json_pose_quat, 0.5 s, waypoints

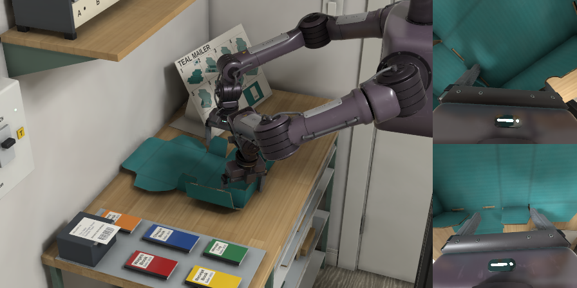R 604 -132 52, 6 -1 -100, 100 -7 7, 110. L 493 53 15, 13 -12 -98, -76 -65 -2, 110. Base. Camera 47 1624 1199, 27 -81 -53, -95 -31 -1
{"right": {"position": [0.604, -0.132, 0.052], "rotation": [0.025, 0.731, 0.681, 0.021], "gripper": 0.110}, "left": {"position": [0.493, 0.053, 0.015], "rotation": [0.026, 0.905, -0.417, 0.083], "gripper": 0.110}, "base": [0.000, 0.000, 0.000]}

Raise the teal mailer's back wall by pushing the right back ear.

{"right": {"position": [0.570, -0.129, 0.084], "rotation": [-0.028, 0.729, 0.684, -0.026]}, "left": {"position": [0.491, 0.053, 0.003], "rotation": [0.038, 0.906, -0.415, 0.078]}}
